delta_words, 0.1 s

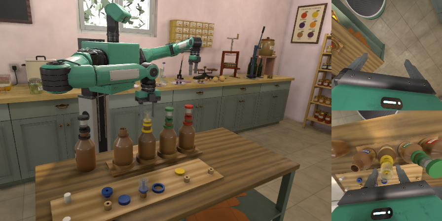R -72 332 973, -1 100 -1, 85 1 53, 54. L 207 198 1582, 0 100 0, 41 0 91, 110. Base. Camera 578, 1 30 95, 100 -4 0

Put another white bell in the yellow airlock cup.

R up 5 tipaway 0 L right 0 tipaway 0 B500500500
